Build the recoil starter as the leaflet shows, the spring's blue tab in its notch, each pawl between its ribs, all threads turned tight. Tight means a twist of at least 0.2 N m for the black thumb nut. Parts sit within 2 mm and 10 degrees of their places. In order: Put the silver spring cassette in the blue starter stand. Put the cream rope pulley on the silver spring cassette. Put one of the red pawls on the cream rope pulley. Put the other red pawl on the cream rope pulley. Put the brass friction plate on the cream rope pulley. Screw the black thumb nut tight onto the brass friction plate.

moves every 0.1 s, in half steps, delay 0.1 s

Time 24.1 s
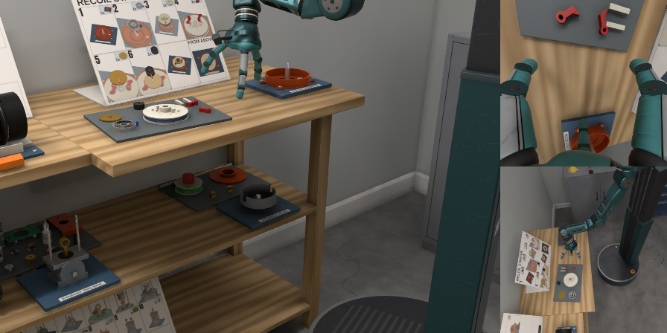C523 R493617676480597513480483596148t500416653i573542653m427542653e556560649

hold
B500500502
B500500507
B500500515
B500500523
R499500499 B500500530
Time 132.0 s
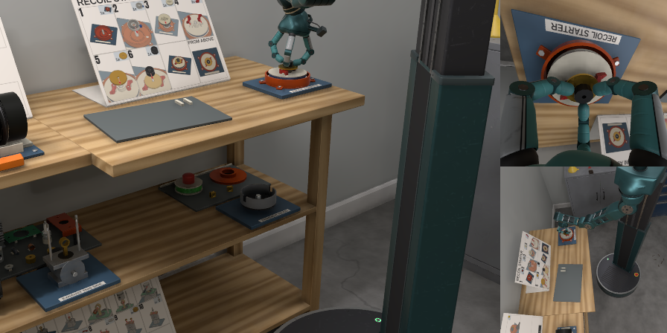C523 R530619721484598492413482454032t500475636i521512636m479512636e542554655

R500500497500382500500
R500500500500382500500
R500500500503390500500
R501500501503430500500
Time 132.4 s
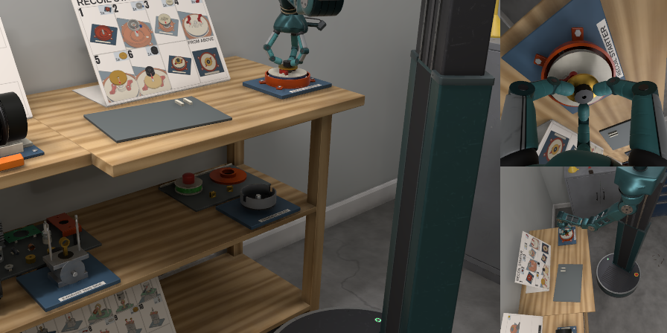C523 R530619721496598482476482405032t500475636i521512636m479512636e545559650

R503502500500472500500
hold
R500500500500500500500
Rt500503500i498499500m502499500
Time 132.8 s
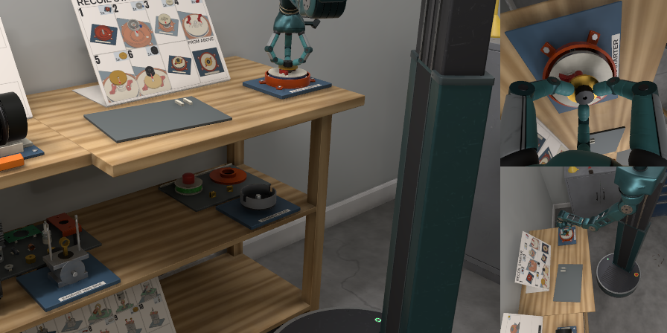C523 R531619721500598483497483402032t500475636i521512636m479512636e547560649

R500500497t500505500i496498500m506496500
R500498497500502500500t500505500m508495500
R501498499500504500500t500504500i496497500m504498500
R500500500500508500500t500503500i500500499m499501500
R500500500500526500500t500503497i494496495m507496495
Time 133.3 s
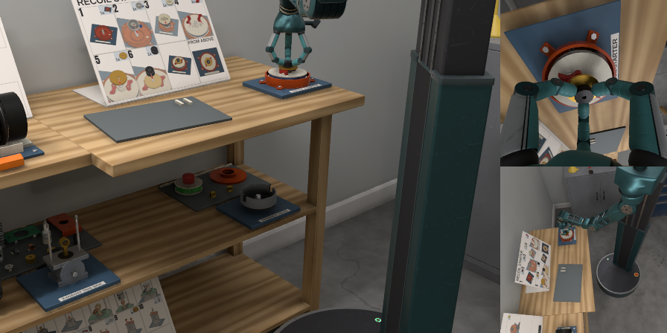C523 R530619720499599483496483402024t500480637i519511637m483510638e547560649

R500500500500548500500t500507494i487493491m514492490
R501500499500578500500t500508494i486492491m515492490
R501500499500602500500i487493492
R500500500500614500500
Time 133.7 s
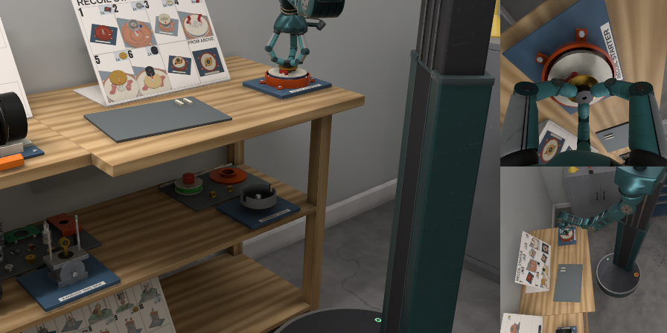C523 R530619720494599484464483408023t500480636i517510636m484509636e545559650

R500500500500618500500t500510493i486492490m515491489
R499498499499618501500t500511493i484491489m517490488
R499498499499618501500t500512492i483490488m517490486
R497498500499618501500
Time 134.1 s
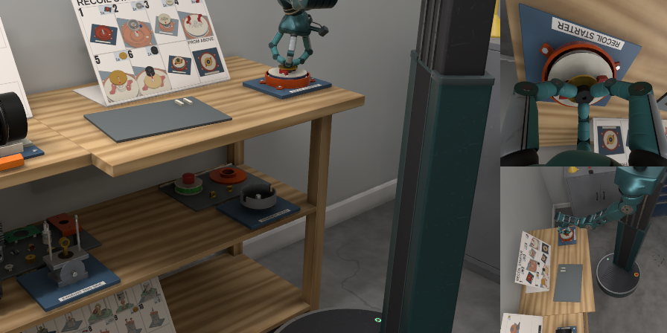C523 R530619721483598496405482475022t500480636i517510636m484509636e542553656

R497498500500618500500
R499498501500618500500
R499498501499618501500
R499498501499618501500
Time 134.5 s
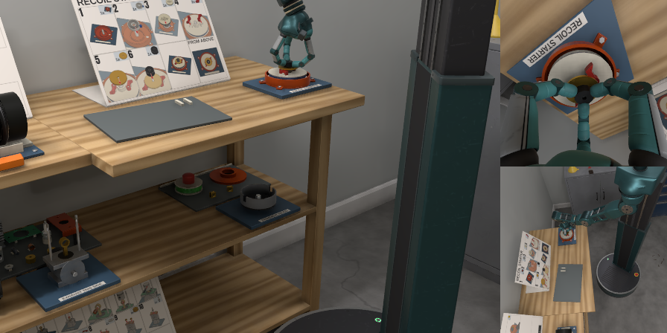C523 R530619721485599508413483546022t500480636i517510636m484509636e541546662

R499498501501618501500
R499498501501618501500
R497498503501618501500
R499500504501618501500
